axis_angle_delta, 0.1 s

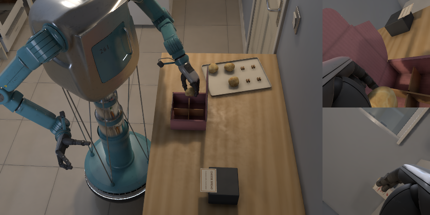R 223 -376 137, 98 12 15, 11 -99 7, 96, tips 15 -12 123, 21 106 124, 4 106 125. L 405 152 111, 10 -6 -99, -98 18 -11, 27, tips 15 -17 124, 15 -73 125, 6 -45 64. Base. Camera 987 -801 1309, -41 51 -76, 82 57 -5

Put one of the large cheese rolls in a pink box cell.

left position: 3.6 -3.4 -0.7; rotation: 0.21 -0.88 -0.43 1.8; gripper: 1.2; thumb: 0.0 -0.6 -0.1; index: 0.1 0.6 -0.1; middle: 0.0 0.0 0.0
base: 0.0 0.0 0.0
